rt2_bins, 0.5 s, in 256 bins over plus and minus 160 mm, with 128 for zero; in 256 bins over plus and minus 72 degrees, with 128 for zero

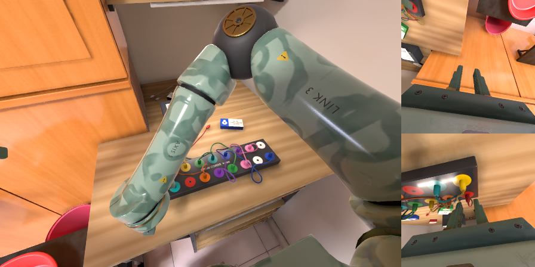R 434 29 66, 65 -2 -76, 0 100 -3, 26. L 452 274 266, 50 0 -87, 0 100 0, 26. Base. Head -20 47. Camera 179 -27 485, 64 -24 -73, -34 -94 0

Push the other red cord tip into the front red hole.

0 166 128 192 128 128 128 195 128 128 128 128 128 128 195 128 128 128 128 128
